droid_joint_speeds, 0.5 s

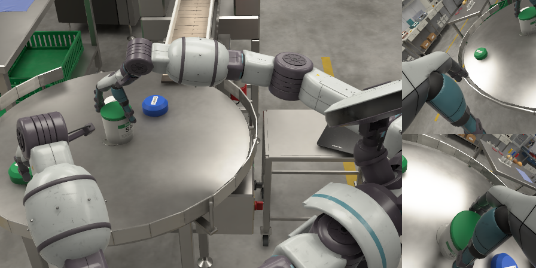R joints 131 1 -81 52 66 -71 38, 977 187 999, 0 -1 -100, 97 26 0, 115, tips 21 -9 153, 30 126 155, 6 128 155. L joints 141 86 -70 101 88 -88 15, 635 588 1153, 0 0 -100, -100 0 0, 119, tips 22 14 152, 30 -130 154, 6 -130 154. Torso joints 289. Camera -367 939 2021, 62 -51 -60, -66 -75 -4

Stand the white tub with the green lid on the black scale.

[-0.03, 0.02, 0.03, -0.05, 0.18, 0.15, -0.44, 0.18, 0.000, 0.011, 0.000, 0.000, -0.010, 0.000, 0.000, -0.010, 0.000, 0.00, 0.00, 0.00, 0.00, 0.00, 0.00, 0.00, 0.00, 0.000, 0.000, 0.000, 0.000, 0.000, 0.000, 0.000, 0.000, 0.000, 0.000]
